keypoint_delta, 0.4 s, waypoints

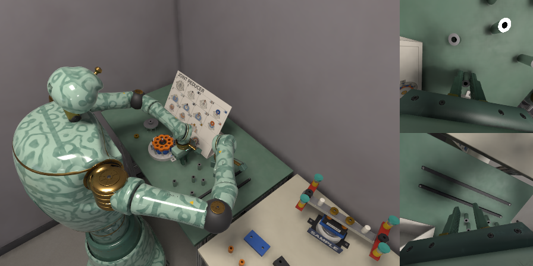R 86 887 612, 0 100 0, -30 0 -95, 30. L -79 974 773, 0 100 1, -75 0 -66, 17. Base. Camera 1002, 0 71 71, 100 0 0

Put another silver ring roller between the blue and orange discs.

L497491502512500512486500490 B500500500
